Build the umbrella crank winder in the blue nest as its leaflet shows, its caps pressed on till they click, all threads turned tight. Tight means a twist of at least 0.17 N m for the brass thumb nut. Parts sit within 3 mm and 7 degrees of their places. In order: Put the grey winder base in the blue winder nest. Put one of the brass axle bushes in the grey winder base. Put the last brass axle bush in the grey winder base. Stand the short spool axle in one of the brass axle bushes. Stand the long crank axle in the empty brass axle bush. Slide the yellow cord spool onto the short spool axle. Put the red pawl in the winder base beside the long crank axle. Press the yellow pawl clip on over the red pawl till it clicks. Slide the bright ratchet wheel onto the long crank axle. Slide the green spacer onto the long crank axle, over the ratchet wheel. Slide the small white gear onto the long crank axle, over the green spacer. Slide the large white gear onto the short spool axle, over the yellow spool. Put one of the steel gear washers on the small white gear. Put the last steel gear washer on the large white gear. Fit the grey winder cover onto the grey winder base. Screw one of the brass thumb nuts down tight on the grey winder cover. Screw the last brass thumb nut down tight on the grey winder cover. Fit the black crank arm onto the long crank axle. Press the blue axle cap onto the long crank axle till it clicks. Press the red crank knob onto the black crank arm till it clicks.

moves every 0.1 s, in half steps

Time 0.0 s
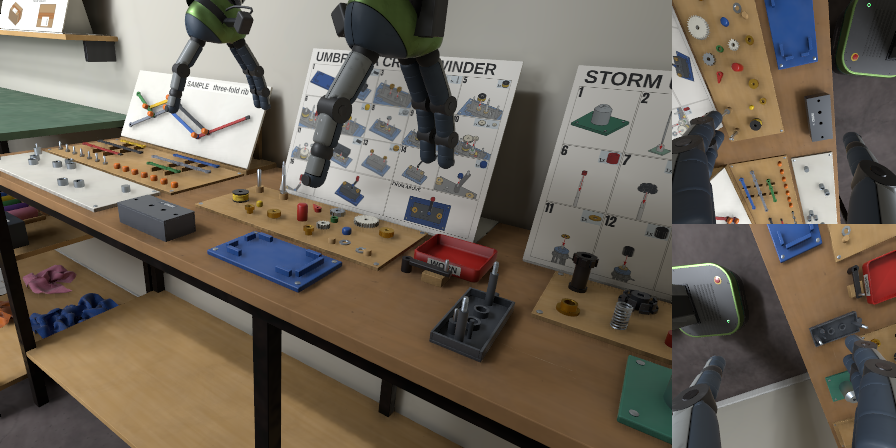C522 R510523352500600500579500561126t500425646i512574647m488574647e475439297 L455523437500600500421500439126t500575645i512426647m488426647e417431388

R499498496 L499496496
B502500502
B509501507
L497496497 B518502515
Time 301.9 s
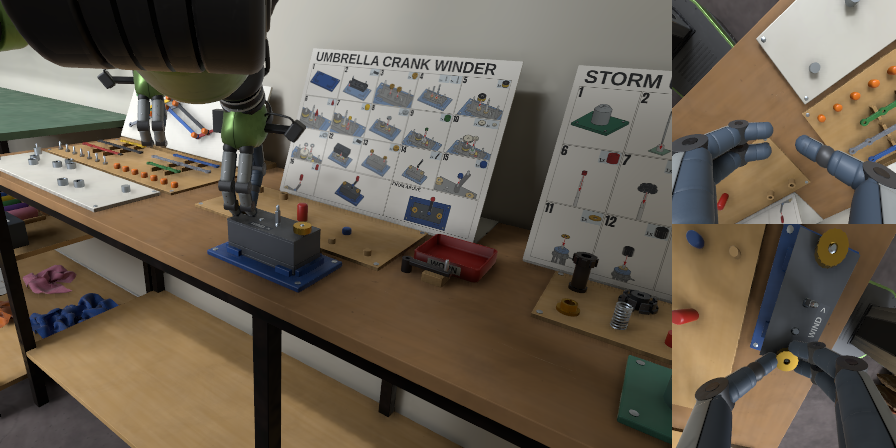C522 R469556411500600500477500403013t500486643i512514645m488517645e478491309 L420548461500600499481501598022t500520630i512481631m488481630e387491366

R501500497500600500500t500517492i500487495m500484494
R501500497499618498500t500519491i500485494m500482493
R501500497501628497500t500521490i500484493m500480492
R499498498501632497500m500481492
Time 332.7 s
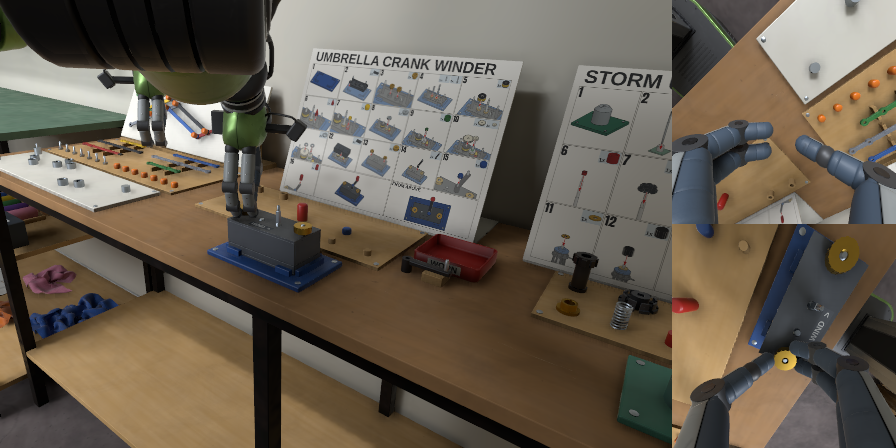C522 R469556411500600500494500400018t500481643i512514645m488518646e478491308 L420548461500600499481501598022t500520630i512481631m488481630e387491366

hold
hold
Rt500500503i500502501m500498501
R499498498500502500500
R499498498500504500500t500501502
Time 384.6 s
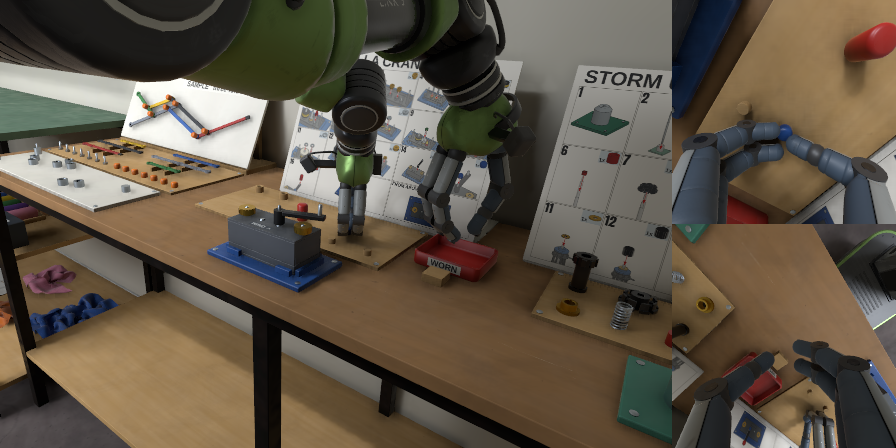C522 R538548377500600500406500465020t500481645i512518647m488518647e474491299 L508572428500600500506500600003t500510629i512488631m488493630e435477385

L498470501i500504498
L498446501
L497428497
L492414492
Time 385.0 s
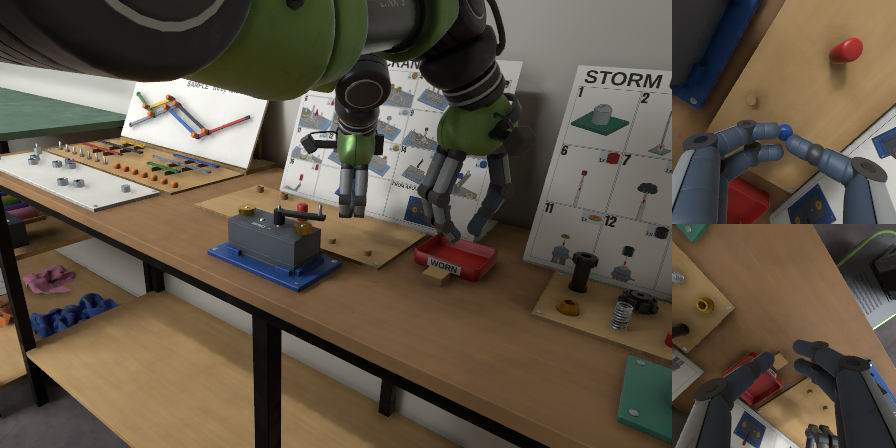C522 R538548377500600500406500465020t500481645i512518647m488518647e474491299 L508563428500600500506500600003t500510629i512488631m488493630e431479383

L484412483
L465424461
L445446439
L428468420
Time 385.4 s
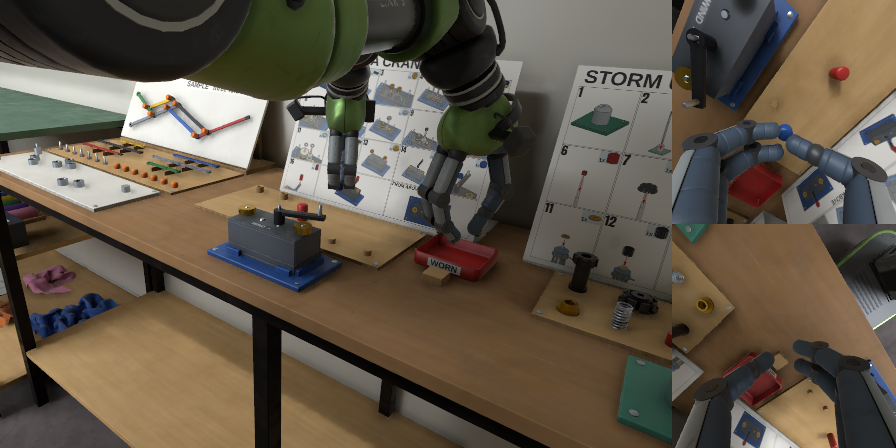C522 R538548377500600500406500465020t500481645i512518647m488518647e474491299 L502551420500600500506500600003t500511629i512488631m488493630e421485379

L422484412
L422494412
L427498419
L441498436
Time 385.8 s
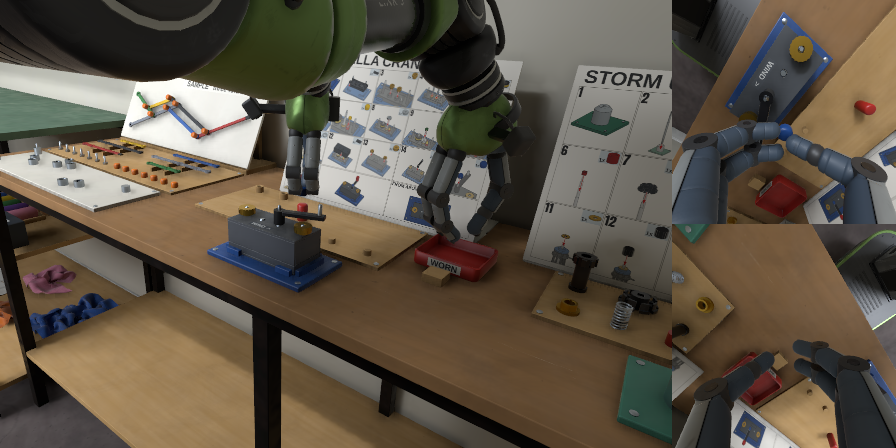C522 R538548377500600500406500465020t500481645i512518647m488518647e474491299 L489549406500600500506500600003t500511629i512488631m488493630e405489372

L458498455
L476500476
hold
L496500495
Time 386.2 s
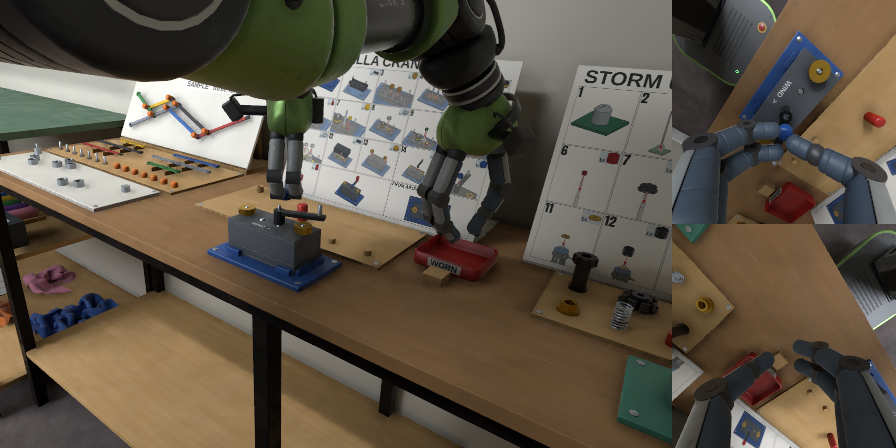C522 R538548377500600500406500465020t500481645i512518647m488518647e474491299 L485549402500600500506500600003t500511629i512488631m488493630e399490370

hold
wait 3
L492502501503500501500
L486506502
L486510502
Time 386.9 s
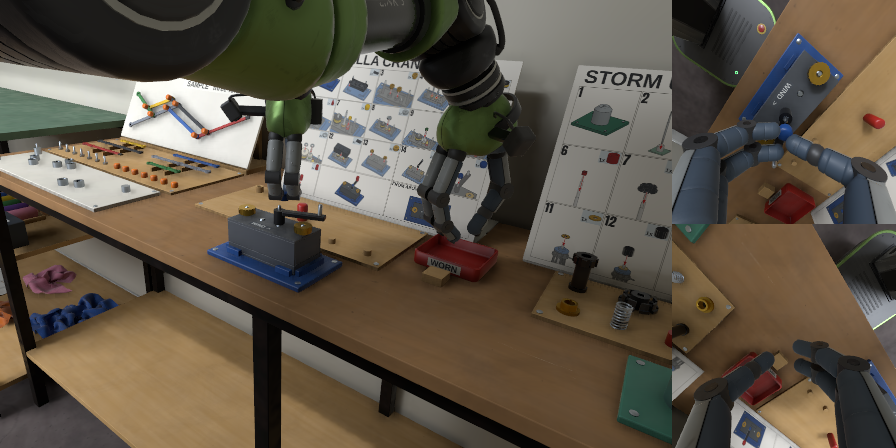C522 R538548377500600500406500465020t500481645i512518647m488518647e474491299 L484550402499600501506500600003t500511629i512488631m488493630e398490370

L489512500
L494512501
L497512499
hold
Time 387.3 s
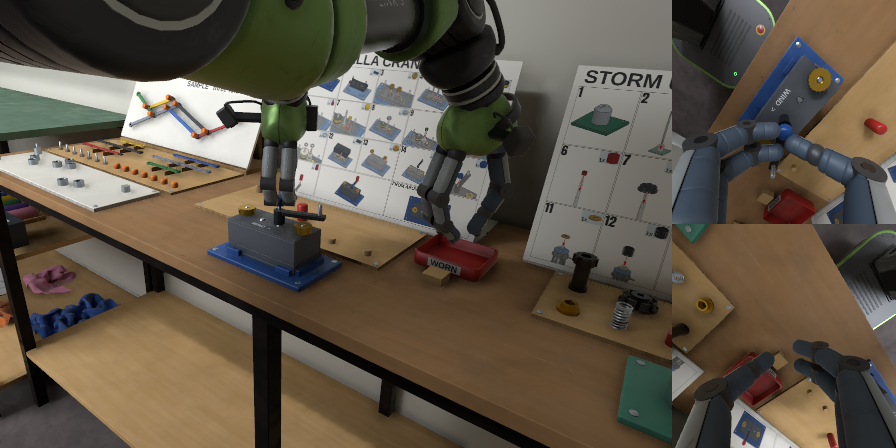C522 R538548377500600500406500465020t500481645i512518647m488518647e474491299 L483552402499600501506499600003t500511629i512488631m488493630e398491370

hold
L497500499
hold
hold
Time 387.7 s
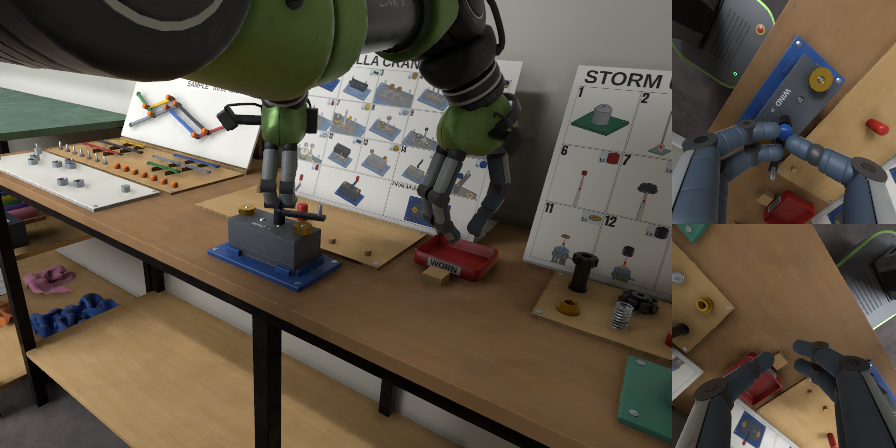C522 R538548377500600500406500465020t500481645i512518647m488518647e474491299 L483553402499600501506499600003t500511629i512488631m488493630e398491370

L497504499t500499500i500505497
L499508498
L499512498
L499512498
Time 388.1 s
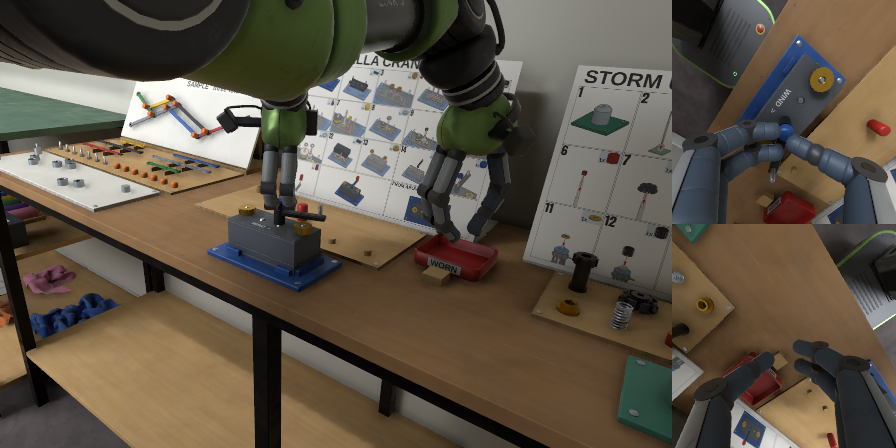C522 R538548377500600500406500465020t500481645i512518647m488518647e474491299 L483553402500600501506499600003t500511629i512488630m488493630e398490370

L497516499
L497516499
L497508499
L496498500
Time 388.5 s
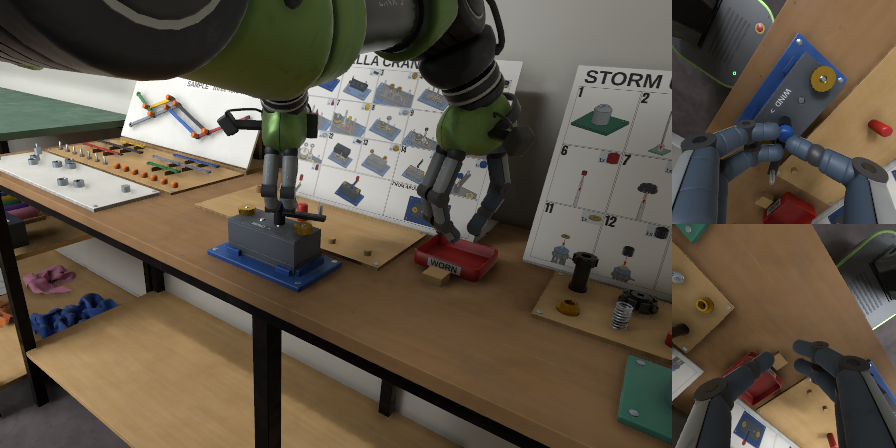C522 R538548377500600500406500465020t500481645i512518647m488518647e474491299 L484554402500600501506499600003t500511628i512488630m488493630e398490370

L496492500
L497488499
L497488499
hold
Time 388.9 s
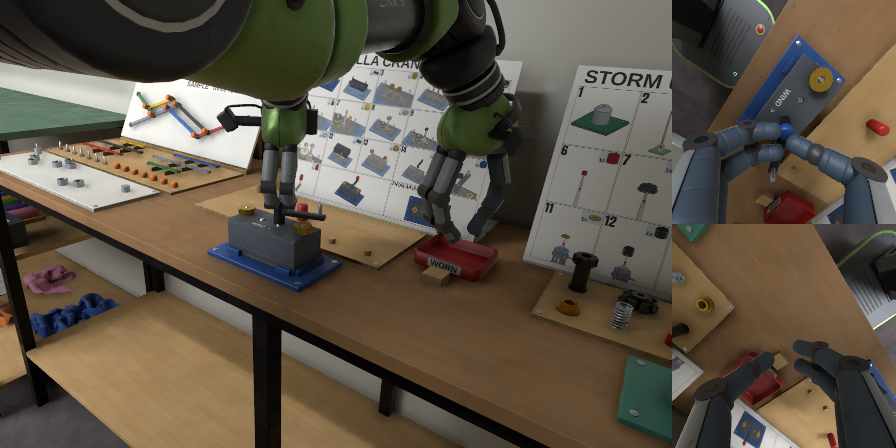C522 R538548377500600500406500465020t500481645i512518647m488518647e474491299 L483553402499600501506499600003t500511630i512489631m488493630e398491370

hold
Lt500498499i500504498
hold
Rt500498500i500502500m500503500 Li500503498
L499500498t500499500i500501499
Ri500502500m500502500 L499504498t500501500i500499500m500499500
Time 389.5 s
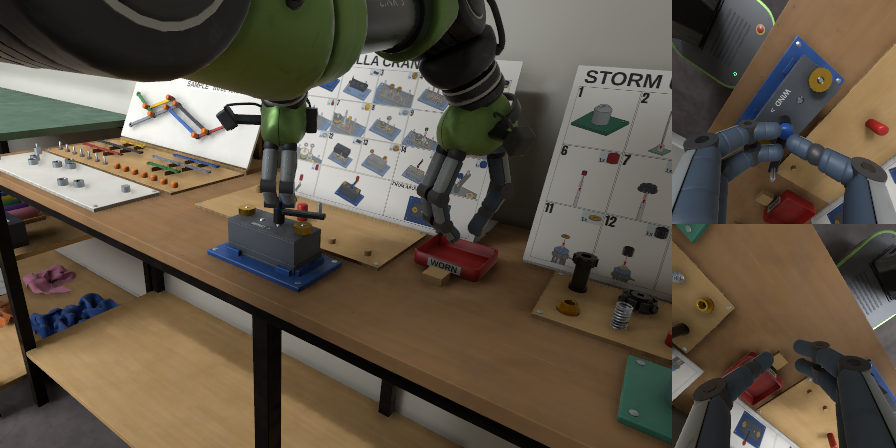C522 R538548377500600500406500465023t500480645i512519647m488520647e474491299 L483552402499600501506499600003t500511630i512488631m488493630e397491370

Rt500499500 Lt500503500i500498500m500497500
Ri500501500 Lt500504500i500496500m500496500
Lt500505500i500495500m500494500
Lt500506500i500495500m500492501
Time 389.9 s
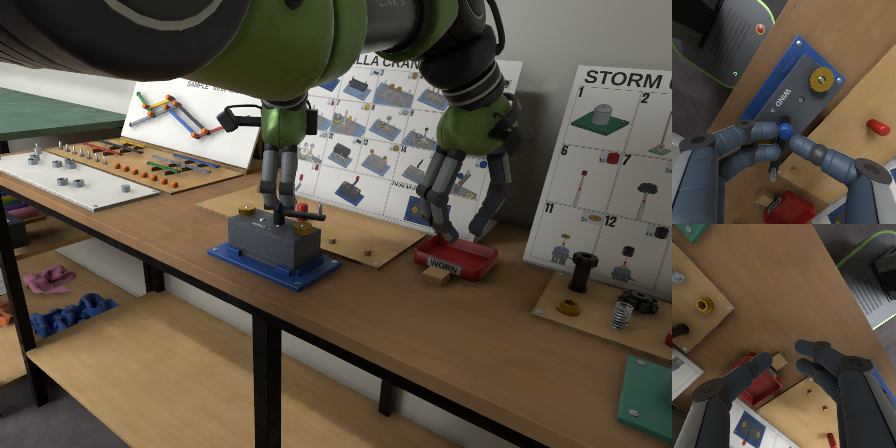C522 R538548377500600500406500465025t500479645i512520647m488520647e474491299 L483553402499600501506499600010t500515630i512485631m488490630e398491370

Lm500493501
R496500502 L497498499
R488502512500502500500 L497484499i500499499m500497500
R477504528500504500500 L495472502
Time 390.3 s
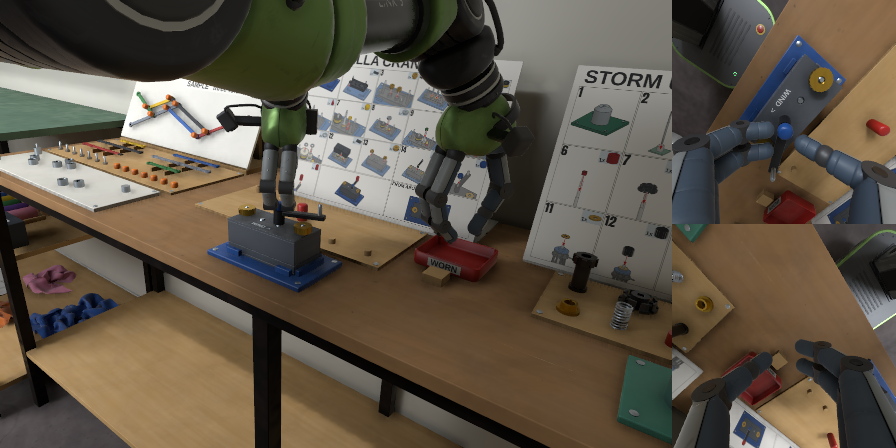C522 R537548378500600500406500466025t500479645i512520647m488520647e474491299 L483552402499600501506499600020t500519630i512482631m488483631e398491370

R459508551500508500500 L477468521
R444510571500510500500 L456474544
R431514585500512500500 L431484568500498500500
R424514595500512500500 L418492582
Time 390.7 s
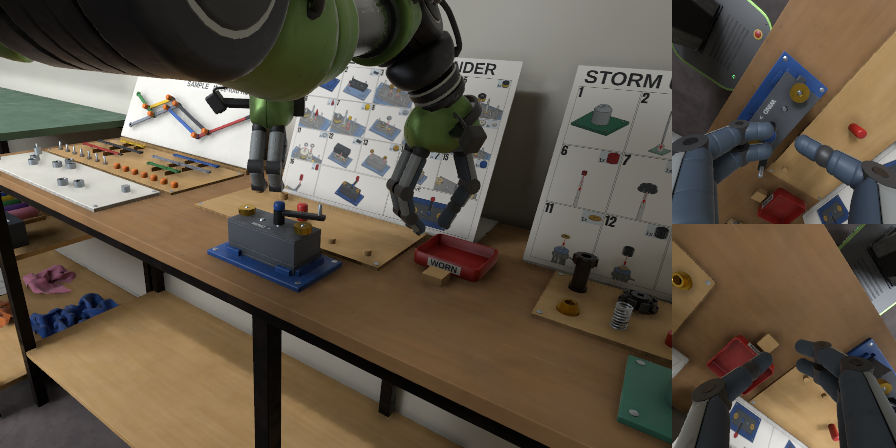C522 R529550389500600500404500471025t500479645i512520647m488520647e478491305 L477548408499600500506500600020t500519630i512482630m488482630e393491369

R423516598500514500500 L408496589500498500500
R423514598502514499500 L406498590500498500500
R422514596502514499500 L406498590
R422514596501512502500 L406500590502496499500
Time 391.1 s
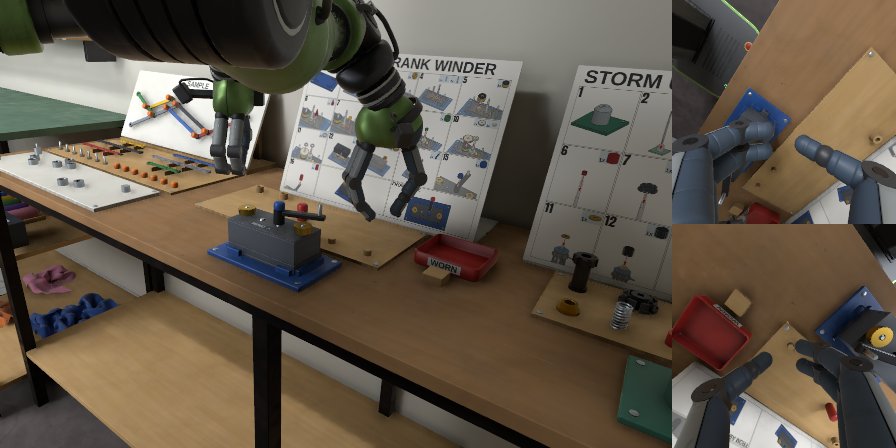C522 R516553406501600500402501479025t500479645i512520647m488520647e481490318 L461548424500600499504501600020t500519630i512482630m488482630e384491366

R422514596501512502500 L406500590
R423516598501514502500 L408498589
R423516598500514500500 L412498587503498501500
R424514595500514500500 L418498582
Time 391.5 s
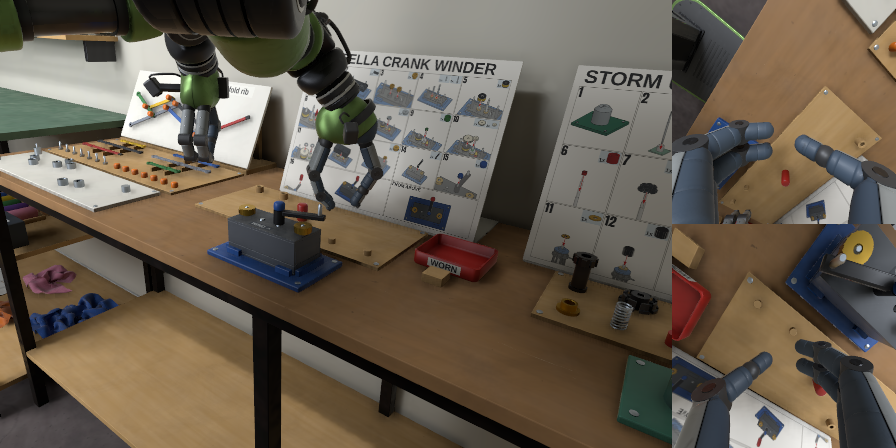C522 R502556423500600500401500487025t500479645i512520647m488520647e480486336 L445548440500600500503500600020t500519630i512482630m488482630e382491363

R427512591500512500500 L434498564503498501500
R432512585501512502500 L452498545
R448508565 L473498523
R463506545503506501500
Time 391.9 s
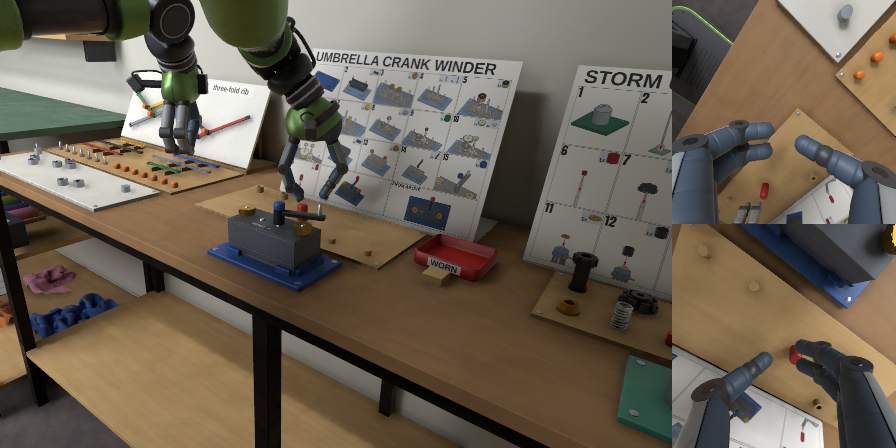C522 R490558439500600499400500494025t500479645i512520647m488520647e476477355 L436548450500600500502500600020t500519630i512482630m488482630e383491363

R481502521
hold
hold
R501498497500500500500
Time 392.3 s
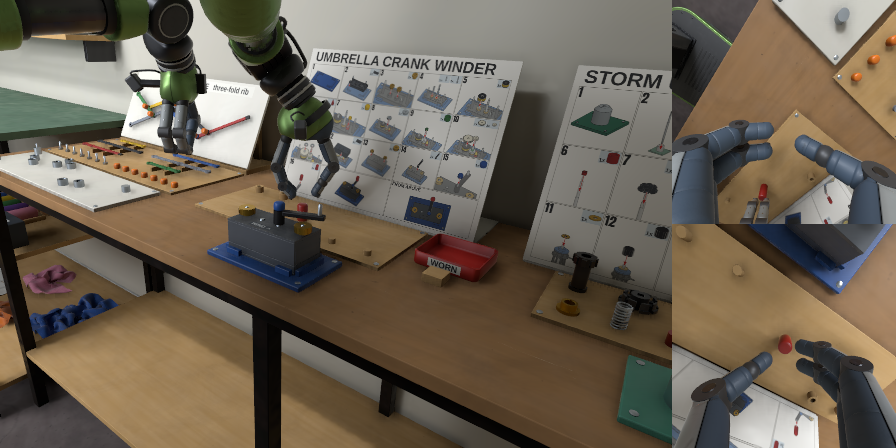C522 R488559442500600500400500495025t500479645i512520647m488520647e475474359 L436547450500600501502499600020t500519630i512482630m488482630e383491363

hold
hold
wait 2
L503498497
R502498495
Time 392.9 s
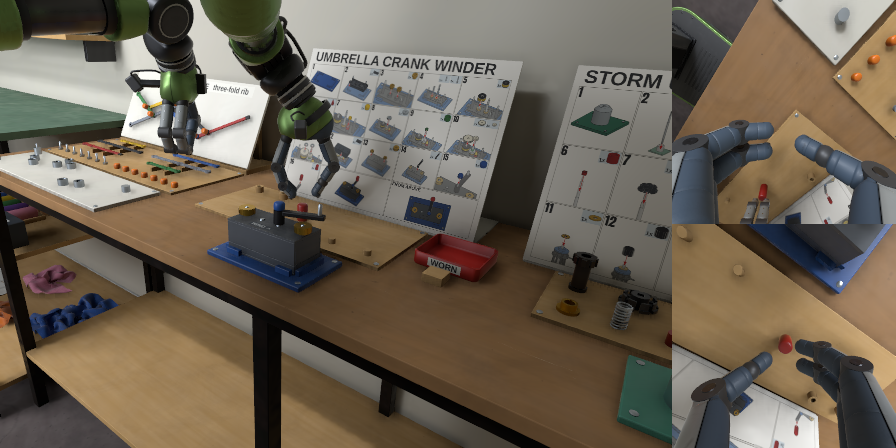C522 R488559442500600500400500495025t500479645i512520647m488520647e475474359 L436547450500600501502499600020t500519630i512482630m488482630e383491363

L503498497
hold
hold
hold
R499510498
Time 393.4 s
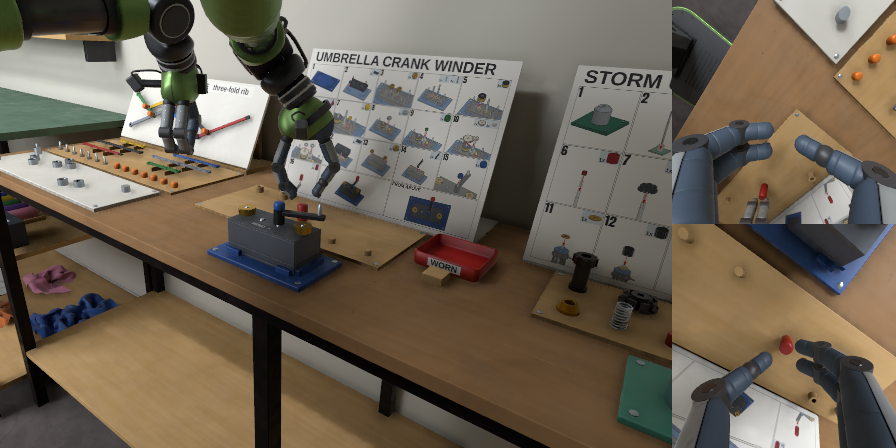C522 R488559441500600500400500495025t500479645i512520647m488520647e475474359 L436547450500600501502499600020t500519630i512482630m488482630e383491363

R499522498
R499530498
R499532498
R499528498
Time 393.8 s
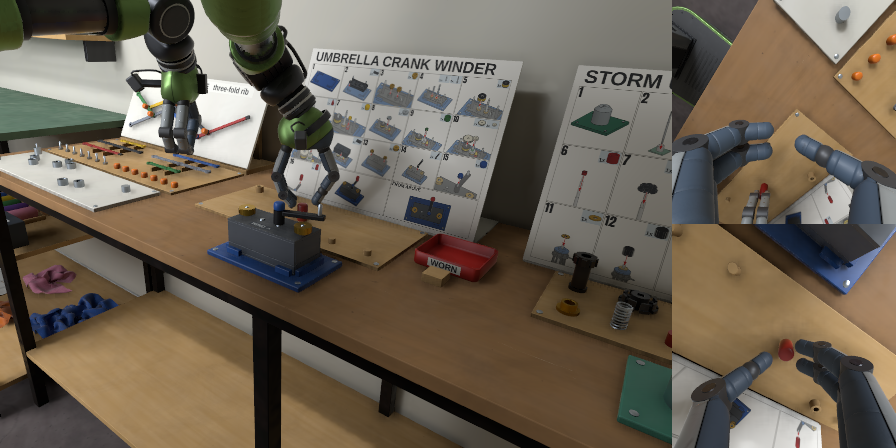C522 R488563441500600500400500495025t500479645i512520647m488520647e475472362 L436547450500600501502499600020t500519630i512482630m488482630e383491363

R498524496
hold
R500506496
hold
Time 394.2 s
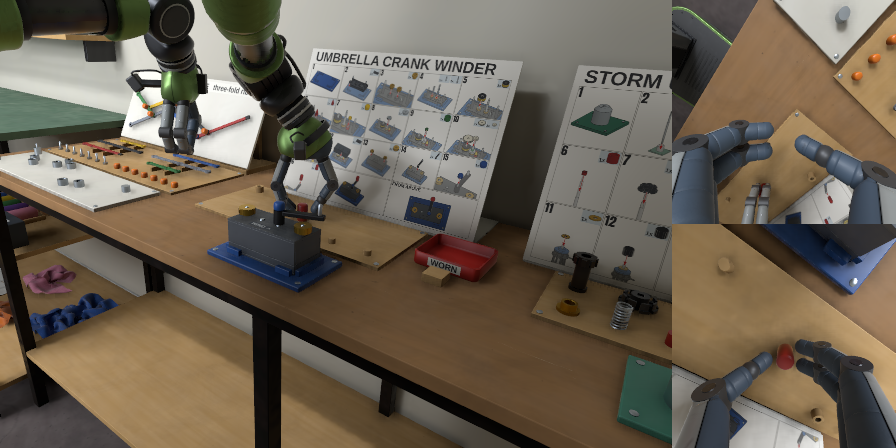C522 R488567441500600500400500495025t500479645i512520647m488520647e475471364 L436547450500600501502499600020t500519630i512482630m488482630e383491363

hold
R501498497
Rt500504500i500495500m500495500
hold
Rt500505500i500494500m500495500
